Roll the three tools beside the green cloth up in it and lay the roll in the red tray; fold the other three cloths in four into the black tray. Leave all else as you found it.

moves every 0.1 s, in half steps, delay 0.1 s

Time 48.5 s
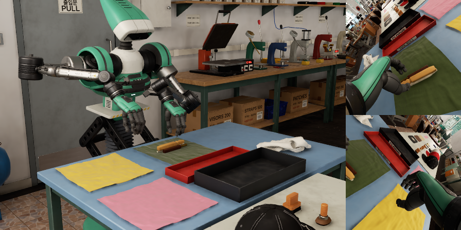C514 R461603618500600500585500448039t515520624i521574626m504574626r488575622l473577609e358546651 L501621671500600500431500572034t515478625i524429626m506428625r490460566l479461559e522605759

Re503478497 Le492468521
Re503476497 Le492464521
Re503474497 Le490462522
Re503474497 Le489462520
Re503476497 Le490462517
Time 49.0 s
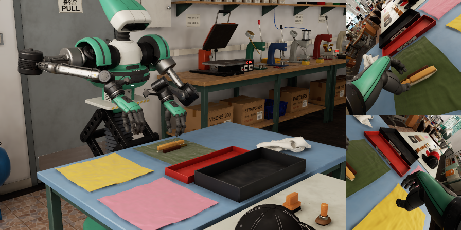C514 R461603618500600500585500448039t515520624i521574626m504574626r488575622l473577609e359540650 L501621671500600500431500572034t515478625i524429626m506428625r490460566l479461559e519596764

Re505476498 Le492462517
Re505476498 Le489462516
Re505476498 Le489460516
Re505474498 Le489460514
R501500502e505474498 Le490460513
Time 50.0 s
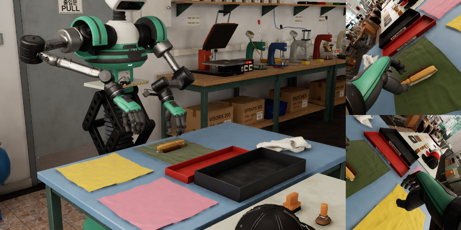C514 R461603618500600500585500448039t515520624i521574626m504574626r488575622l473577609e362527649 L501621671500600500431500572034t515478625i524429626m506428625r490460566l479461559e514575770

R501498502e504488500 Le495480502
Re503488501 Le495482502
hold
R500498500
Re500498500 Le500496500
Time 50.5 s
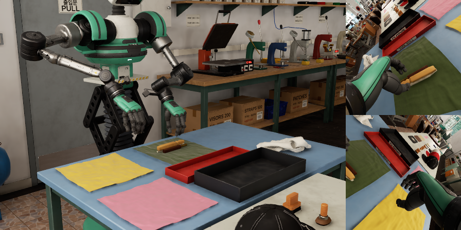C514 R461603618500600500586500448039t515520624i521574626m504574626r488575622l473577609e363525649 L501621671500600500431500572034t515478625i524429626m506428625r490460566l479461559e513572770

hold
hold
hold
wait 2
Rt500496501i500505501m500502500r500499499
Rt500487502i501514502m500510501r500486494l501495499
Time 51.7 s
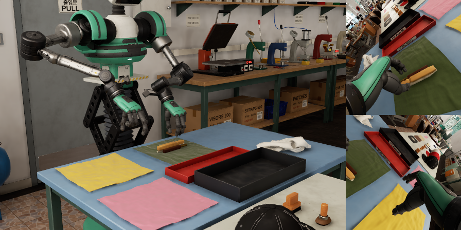C514 R461603618500600499585500448096t515490624i523604625m506604626r489540574l478538573e363525649 L501621671500600500431500572034t515478625i524429626m506428625r490460566l479461559e513571770

Rr501500495l501500495
Rt500502501i500497501m500497500l500501495 L501498502t500498500i500502500m500502500
R497500508500502500500t500507501i500492501m500492499 L502498505500502500500
R496502515500504500500t500512501i500488501m500488500 L506498508500504500500
R494504527500504500500t500513501i500489500m500489500 L508498514500506500500
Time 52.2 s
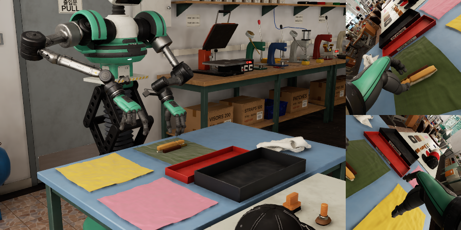C514 R461603619500600500585500447093t515492624i524599626m506601625r490540566l478539560e362525649 L501621671500600500431500573031t515476625i524430626m506430625r490460566l479461559e514571771

R493504534500506500500i500490499m500488500 L508498518500508500500
R492508541500508500500i500490500m500488500 L510500524500510500500
R492512547500510500500t500503498i500489500m500488500 L510500528500510500500
R492516552500510500500t500507499i500488500m500488500 L512502532500510500500
R491518554500508500500t500510500i500488500m500488500 L512502532500512500500
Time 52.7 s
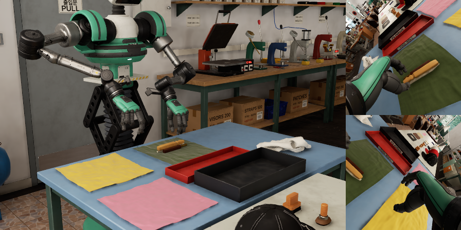C514 R459606629500600499581500442061t515505625i524581626m506582626r490540566l478539560e361524650 L504621677500600500437500578030t515476625i524431626m506430625r490460566l479461559e518571779

R493520553500508500500t499511500i500490500m500489500 L512502532500512500500
R496522554502508499500t500511500i500495500m500495500 L510502533500510500500
R499522553502508499500t500510500i500497500m500497500 L510502533500508500500
R499524548500506500500t500502499i500497499m500497499 L507502532500508500500
R501526548501506502500t501512497i499492498m500492497r500500498l501500498 L507504530
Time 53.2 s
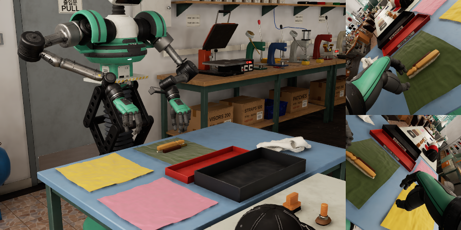C514 R458611642501600500577499436034t515521625i524570626m506570626r490540566l478539560e361528650 L506622685500600500444500583030t515476625i524431626m506430625r490460566l479461559e522569788

R503528547t500503500i501500500m501500500r500500501l501500500 L504506529500504500500
R507528545500502500500t500509499i500497500m500497500r500500499l500500499 L504506529
R508528542500502500500t499497501i501504501m500504501r500500501l500500501 L502508530
R510530542 L500512529
R511532539t500496501m500503501 L499514527
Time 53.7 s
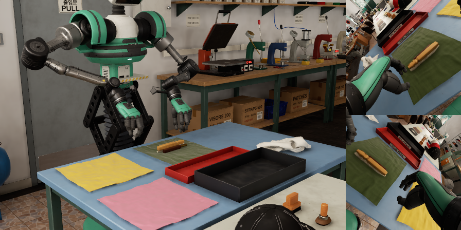C514 R459619654500600500575500434025t515527624i524567625m506567625r490540565l479539559e365537651 L507624693500600500446500584030t515476625i524431626m506430625r490460566l479461559e523568796

R511534535i500501500 L499516527e504496520
R512532532 L496518526e504496518
R512530527 L496516521
R512526523 L496514517
R509520516 L497512512
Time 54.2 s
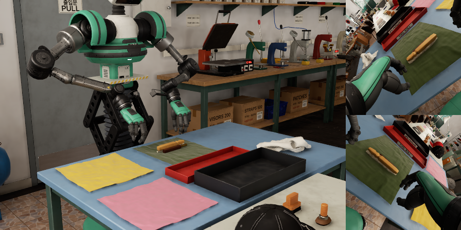C514 R462627662500600500575500434030t515524624i524569625m506569626r490540566l479539559e369546653 L506628699500600500446500584030t515476625i524431626m506430625r490460566l479461559e523568801

R505514511 L498508510
L498504505
R501502502
L500500500
hold
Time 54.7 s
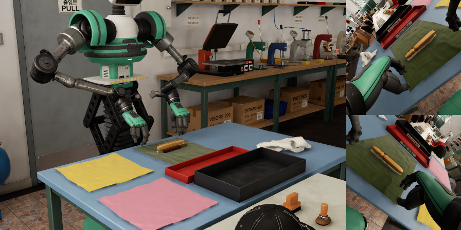C514 R463630664500600500575500434030t515524624i524569625m506569626r490540566l479539559e370548654 L506630701500600500446500584030t515476625i524431626m506430625r490460566l479461559e523568802

R500500500
R500506500 L500506500
R500512500 L500514500
R500520500 L500520500
R500522500e507508501 L500522500
R500520500e507506501 L500522500
R500516500e505506502 L500518500
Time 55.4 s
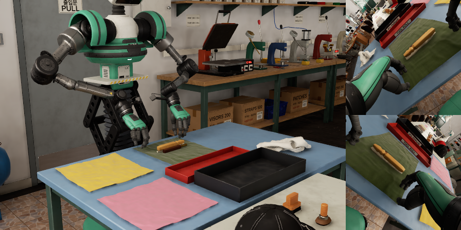C514 R463634664500600500575500434030t515524624i524569625m506569626r490540566l479539559e371550654 L506634701500600500446500584030t515476625i524431626m506430625r490460566l479461559e521569802

Re503504501
hold
hold
L500500500
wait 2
R500502500
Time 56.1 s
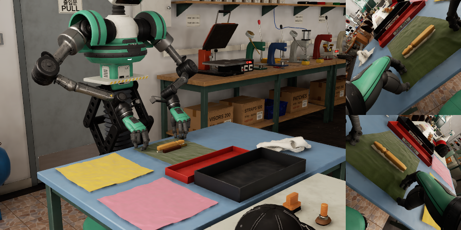C514 R463635664500600500575500434030t515524624i524569625m506569626r490540566l479539559e371551654 L506636701500600500446500584030t515476625i524431626m506430625r490460566l479461559e521570802

R500504500 L500502500
R500504500 L500506500
R500504500 L500506500
R500506500 L498506501
R500506500
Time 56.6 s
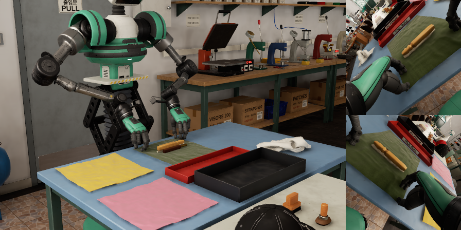C514 R463636664500600500575500434030t515524624i524569625m506569625r490540566l479539559e372551654 L506636701500600500446500584030t514476625i524431626m506430625r490460566l479461559e521570801

Lt501500499
Rm500501500
hold
Rt500501500
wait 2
Li500501500
Rt501512498i499495499m500495499r500500499l500500499 Lt501491499i500506499m500505499r500500499l500500499
Rt502522494i499490498m500490497r500500497l500500497 Lt502480495i499511497m500510497r500500497l500500497
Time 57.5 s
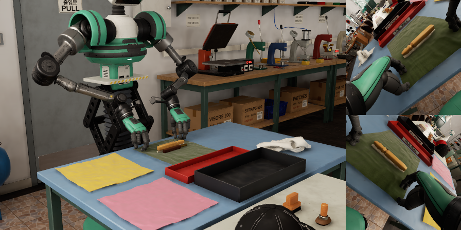C514 R463636664500600500575500434027t515526624i524568625m506568625r490540566l479539559e372551654 L506636701500600499446501584027t515474624i524432625m506432625r490460566l479461559e521570802

R500504500t503528490i498487496m500487495l501500497 L501506502t503473491i498514496m500513495
Rt502521492i499488497m500489496r500500497 Lt502479492i498512497m499511496r500500497
R498502501t501510496m500494498r500500497l501501498 Lt501489496r500500497l501499498
R498502501t500503500i500495500m500497501l501501498 L500502500t499499501i500504500m500502501l501499498
R498504501t500500501i499497500m500499501r500500497l500500498 L500504500t499504503i500502500m500499502r500500497l501499498
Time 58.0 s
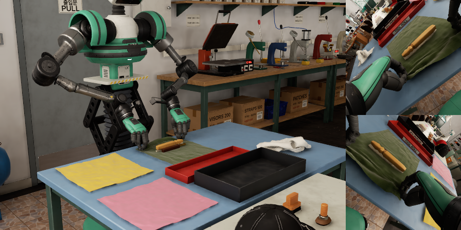C514 R463637664500600500575500434000t517547619i523558623m506557622r490540561l479540555e372551654 L506637701500600500446500584000t517451618i522444623m505445621r490460561l479460555e520570801

Rt499497502i500498500m500500501r500500497l500500498 L500506500t499506503i501501500m501498502l500500498
Rt499496502i500499500m500500501l500500498 Lt499507504i501501501m500499502r500499497l500500498
Rt499496502m500501501 Lt500507503i501500501m500499501r500500499
Rt499493502i500502501m500503501r500500502l500500502 L499504503t500508503i500497502m500497502r500500502l500500502
R498506501t499491503i501504502m500504502r500500508l500499507 Lt500507503i501495502r500501504l500501506
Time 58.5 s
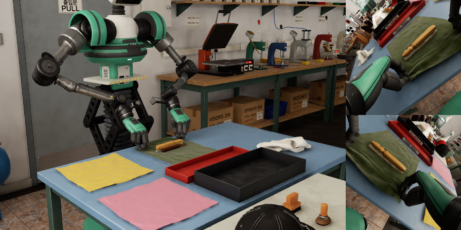C514 R463637664500600500575500434001t515541622i523557623m506557623r491540559l479540553e372551655 L506637701500600499446501584000t516460622i523445624m506444623r490460559l479460553e520570801

Rr499502506 Lt499507503i501494502m501496502
Rr499501505 Lt500502501i501498501m500499501r500500505l500501504
R499506498t501506499i500499500m500498500r499500500l500501500 Lt500495498i500502499m500503499r500499502l501500500
R499506498t502516494i499494498m499493497r500500497l501500497 Lt501491497i499506498m500506498r499499498l501500497
R499504498t503522491i498491497m499490496l501500497 Lt500493498i499504499m500504499
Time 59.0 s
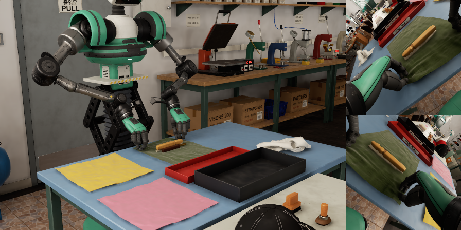C514 R463637664500600500575500434000t516543622i523556624m506556624r490540564l479539558e372551655 L506637701500600499446501584000t516458622i523445624m506445623r490459563l479461558e520570801

Rt502519492i498492497m499491496r500500497l501500497 L501504502t501489496i499505498m500505498
R498504501i499492497m500493497r500500497l501501497 Lt502484493i498508497m499507497r500500497l500500498
Ri499490496 Lt502482492i498510497m499508496l500499498
Rt502514493m500493497r500501497l500500498 L500504500t502484492r500499497l500499498
Rr500501497l500500498 L500506500i498510496m500507496l500499498
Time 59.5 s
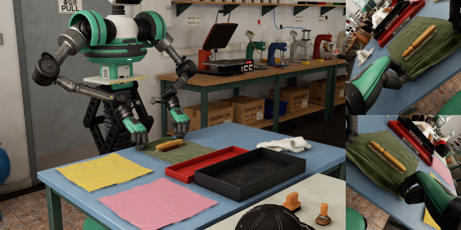C514 R463637664500600500575500434000t516549620i524555624m506552622r490541560l479540554e372551655 L506637701500600499446500584000t515452620i523447624m505449622r490459559l478460554e520570802

Rt502515493i498490497l500500498 Lt503484492i498511495r500499498l500499498
R498506501r500501498l500501498 L501506502m500507497r500499498l500499498
Rm500493497r500501498
Rt502516492i497490496m500492497l500501499 Lr500499499
Ri497489496r500501499l500501499 Lr500499499
Rm499491496
R497506499t502517491
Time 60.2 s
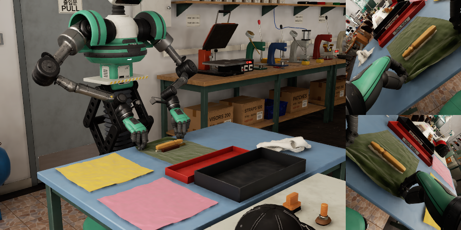C514 R463637664501600500575500434000t516549621i524554624m506551623r490543556l478541551e372551655 L506637701500600499447501584000t516452621i523447624m506450622r490457556l478458551e520570802

Ri497489495
hold
hold
hold
hold
R499502498502500504500 L502500499505500502500
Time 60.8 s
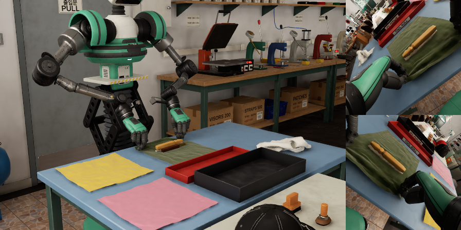C514 R463637664501600500575500434000t515549621i523553624m505550623r490543556l478542551e372551655 L506637701500600499447501584000t516452621i523447624m506450622r490457556l478458551e520570802

R500498496504500505500 L503496497506500504500
R503490492509500509500 L506488493510498507500
R507482490511500510500 L507480490513498510500
R510478489514500511500 L510476487514500511500
R510480489515500513500t503515492 L508478488515500513500
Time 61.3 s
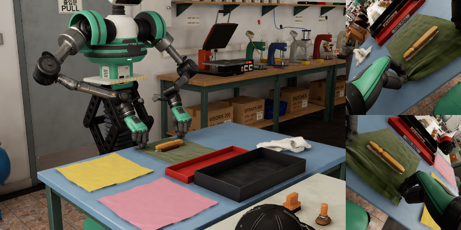C514 R464634663493599508574510434000t515551620i523553624m505549622r490543556l478542551e373550652 L507634699493599508446489584000t516452621i523447624m506450622r490457556l478458551e523569797

R512482488515500513500 L510480487515500513500
R509486491511500510500 L508484488513500510500
R504494494507500506500
R502498499
L501500502
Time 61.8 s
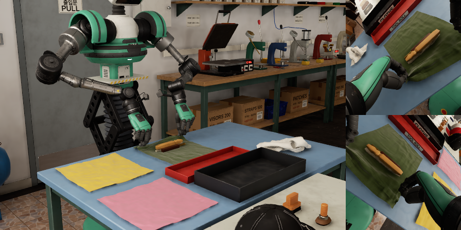C514 R466631661486598516573521435000t515551620i523554624m505549622r490543556l478542551e376548651 L508631697487598517447478582000t516452621i523447624m506450622r490457556l478458551e524567793

Rt503512494i498490496m500495497r499501499l500501499 L500498500
R498500501t502506497i500495498m500499499r499500500l500500501 L500500500
R498500501499500498500t500488502i501507501m500510502r500497503l500500503
R497500503497500497500t499472503i501513501m501520503r500498508l501498505
R497500508494500496500t499470504i501518501m501522503r500498509l501498505
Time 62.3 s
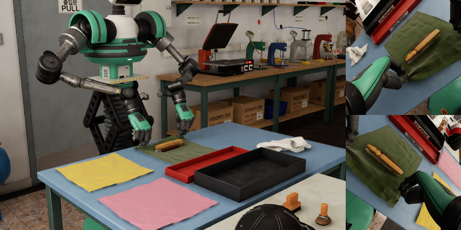C514 R465631661487598515573520435002t515541621i524560625m504558624r490541559l478541554e376548651 L508631697487598517447479582000t516452621i523447624m506450622r490457556l478458551e524567793

R495500509493500494500t499478503i500515501m501516502
R495500509493500494500r500499503
R496502511493500494500i499503500r500500501l500500502
R498502510493500494500
R498502510492500492500i500499500m501500500
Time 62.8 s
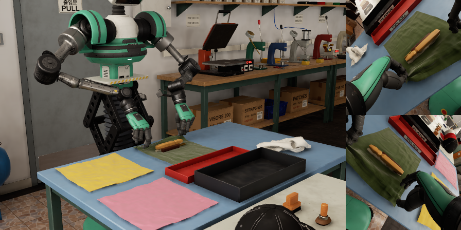C514 R465631664492599509574512434039t514519624i524574626m505574626r490540566l478540558e374549652 L508631698487598517447479582000t516452621i523447624m506450622r490457556l478458551e524567793

R498502510492500492500t501501500i500499499l500500501
R498504510493500494500
R498506510493500494500
R498510510493500494500
R499512507495500493500
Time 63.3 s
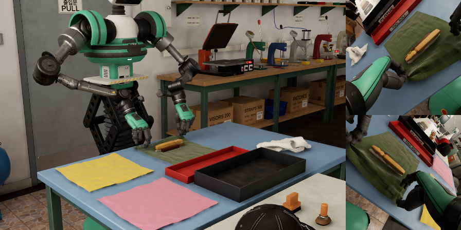C514 R464633666498600502575503434038t515520624i524573625m506574626r490540566l478540559e373551654 L508631698487598517447479582000t516452621i523447624m506450622r490457556l478458551e524567793

R498514505496500495500l501499501
R500512504497500497500
R499508503
hold
R500500500
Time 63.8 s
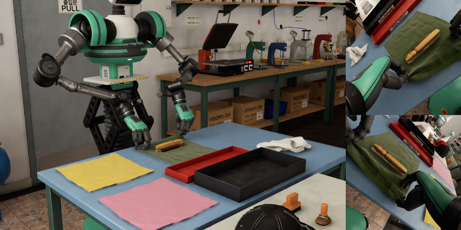C514 R464635667500600500575500434038t515520624i524573625m506574626r490540566l479539560e372552655 L508631698487598517447479582000t516452621i523447624m506450622r490457556l478458551e524567793

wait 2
R500502500
R500504500
R500506500
R500506500
R500506500
R498506501500500500500
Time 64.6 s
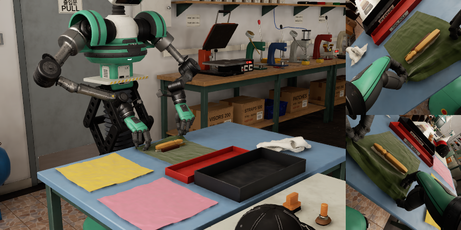C514 R464636666500600500575500434038t515520624i524573625m506573625r490540566l479539560e373553655 L508631698487598517447479582000t516452621i523447624m506450622r490457556l478458551e524567793

Rm500501500
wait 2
Ri500501500
R500506500t500507499i499497500m500497500r500500499l500500499
Rt501513498i499494500m500494499r500500497l500500497
R501504497t501517496i499492499m500492498l501500497
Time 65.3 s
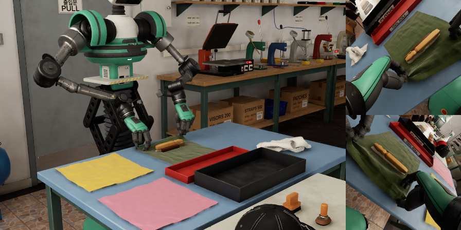C514 R464636666500600500575500434034t515523624i523572625m506572625r490540565l479539559e373553655 L508631698487598517447479582000t516452621i523447624m506450622r490457556l478458551e524567793

Rt501514497i500492499m500493498r500500497l501501497
R499504498t501509498i500493499m500494499r500500497l501501497
R499504498t500506499i500495499m500495499
R499506498i500496500m500496500r500500497l500500498
Rt500504500i500496500m500497500r500501497l500500498
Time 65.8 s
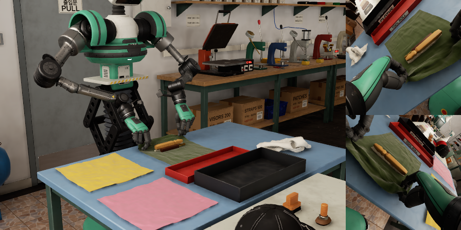C514 R465637666500600500575500434006t516541620i523562624m506561623r490540561l479540555e373553655 L508631698487598517447479582000t516452621i523447624m506450622r490457556l478458551e524567793

R499504498t500502500m500498500l500500498
R499506498t500502500i500497500m500497500r500501498l500501498
Rr500501498
R499506498i500498500m500498500l500501499
Rr500501499l500501499
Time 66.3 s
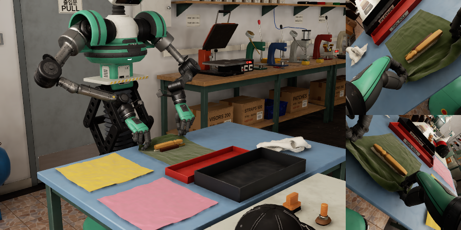C514 R465637665501600500575499434000t516543620i523558623m506557623r490541557l478541552e373554655 L508631698487598517447479582000t516452621i523447624m506450622r490457556l478458551e524567793

Rt500503500i499497500m500497500r500501499
R497506499t500505499
R499506498t500506498i499496499m500496499r499501499
Rt501507498
R498506496i500496499m499496499
R498506496r500501500
R500506496t501508497i500495499
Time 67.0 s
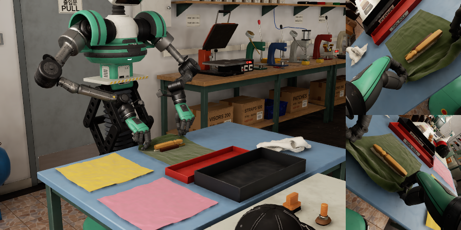C514 R466637665501600500575500434000t516543622i523556624m506554623r490543556l478542551e373554655 L508631698487598517447479582000t516452621i523447624m506450622r490457556l478458551e524567793

Ri499495499m500497499
hold
R499506498t501509497m500497499
hold
R498506496t501510496m500496498
Ri499495498
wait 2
R499502498502500504500 L501496497501500502500
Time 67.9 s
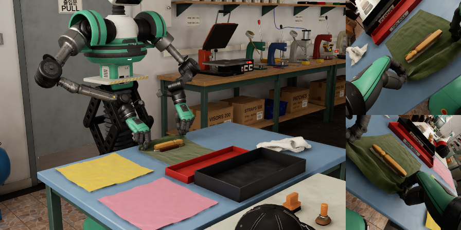C514 R466637664501600500575500434000t516543622i523555624m506554623r490543556l478542551e374554655 L508631698487598517447479582000t516452621i523447624m506450622r490457556l478458551e524567793

R500500496504500505500 L503494497503500503500
R501494493508500508500 L504492494505500507500
R502488490511500510500 L506492493508502508500
R506484489515500513500 L508490492509500509500
R505482487515500515500 L509488490509500509500
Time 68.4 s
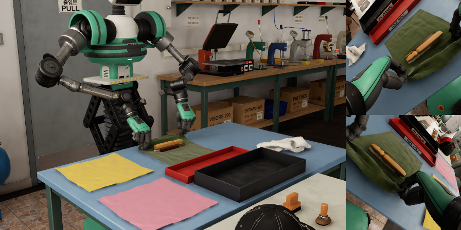C514 R467635663493599508575510434000t516543622i523556624m506554623r490543556l478542551e375552653 L509629696482596522449472581000t516452621i523447624m506450622r490457556l478458551e525566790

R507482486518500516500 L510488489511500510500
R507484486518500516500 L512488488513500510500
R511486484518500516500 L512492488513500510500
R511486484517500514500 L512494488513500510500
R511490484517498514500 L512496488511500510500
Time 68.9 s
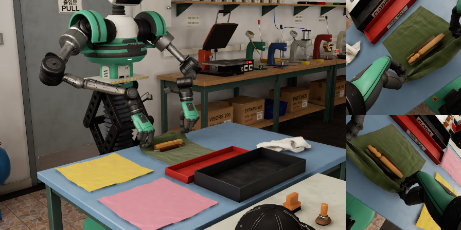C514 R468631660480595523572530437000t516543622i523556624m506554623r490543556l478542551e380550650 L512626694473591532452459577000t516452621i523447624m506450622r490457556l478458551e525565783

R511492484518498516500 L512498488511500510500t502483492
R512494484518500516500 L511500486511500510500
R512496484517500514500 L511500486513500510500
R512500484517500514500 L511500486511500510500i498512495m499507496
R512500484517500514500 L511500486511500510500
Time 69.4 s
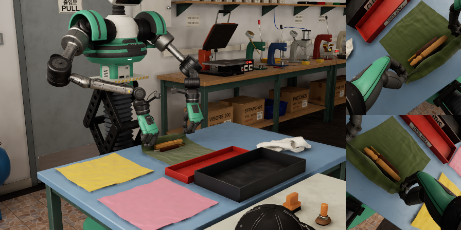C514 R471629656467587537566549444000t516543622i523556624m506554623r490543556l478542551e388551649 L514626691465584541456446572000t516452621i523446624m506450622r490457556l478458551e525563774

R511500486516500512500 L510500489510500509500
R510500489514500511500 L509500490509500505500
R507500490509500509500 L504502494506500504500
R506498493504500505500 L504500494503500503500t503485492i497513495
R503498497503500501500
